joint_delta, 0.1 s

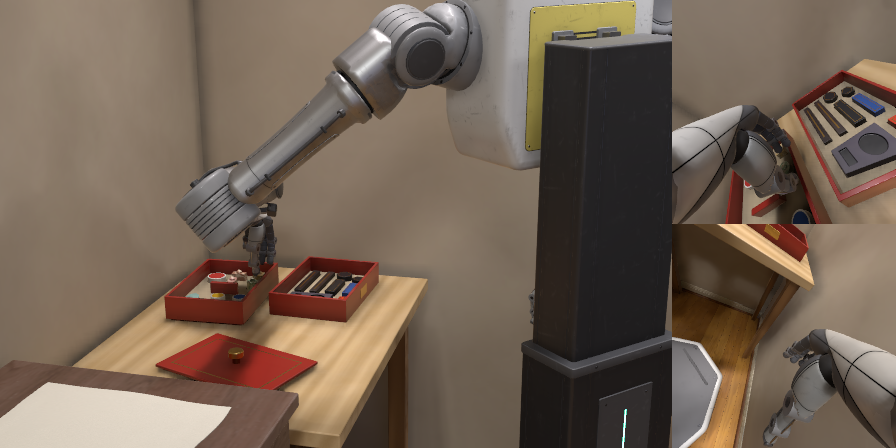R joints -38 26 -30 122 -1 -47 9, 224 -245 766, -12 -6 -99, 93 35 -13, 104, tips 9 -10 133, 25 112 135, 7 113 135, -11 113 131. L joints 16 50 -38 106 53 -44 -5, 576 272 887, 6 -6 -100, -71 70 -8, 41, tips 14 -23 134, 25 -81 136, 7 -80 135, -11 -44 71. Torso joints 883. Base. Camera -1106 1040 1519, 83 -47 -29, -50 -87 -2

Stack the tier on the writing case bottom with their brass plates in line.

Rt500500500i500500500m500500500r500500500 L535535498436607521417495t500497500i500504500m500503500r500500500 B500500500
